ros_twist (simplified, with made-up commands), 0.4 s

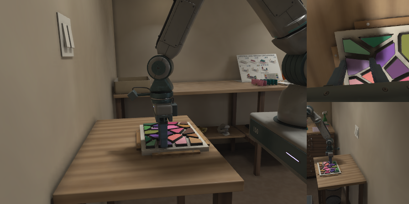R 473 -33 31, 0 0 -100, 8 -100 0, 48. Base. Camera 494 641 288, 1 -98 -20, -100 0 -3

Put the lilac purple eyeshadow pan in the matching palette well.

twist: {linear: {x: 0.000, y: 0.001, z: 0.014}, angular: {x: 0.00, y: 0.00, z: 0.00}}
gripper: {position: 0.063}
cmd_vel: {linear: {x: 0.000, y: 0.000}, angular: {z: 0.000}}
